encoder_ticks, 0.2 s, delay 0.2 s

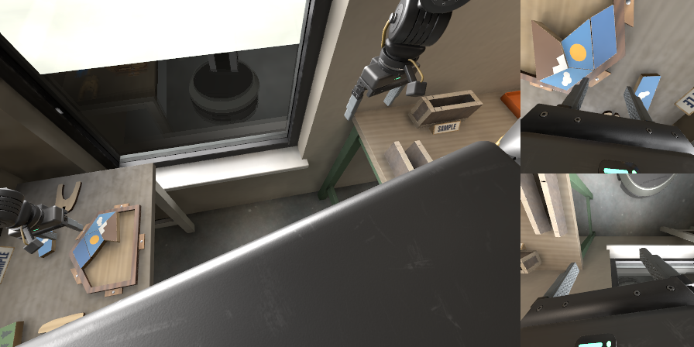R joints -39 123 21 125 -57 8 144, 390 -449 327, 0 0 -100, 0 100 0, 110. L joints 56 46 -79 67 -68 -15 103, 514 439 58, 0 0 -100, 5 100 -1, 64. Torso joints 850. Base. Camera 109 -25 777, 43 -19 -88, -40 -92 0
1602,3445,2282,3467,1398,2138,3686,110,2690,2570,1152,2809,1273,1877,3216,64,850,0,0,2048

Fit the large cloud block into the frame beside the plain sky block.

1602,3444,2282,3467,1397,2138,3685,110,2708,2568,1142,2610,1301,1958,3074,64,850,0,0,2048
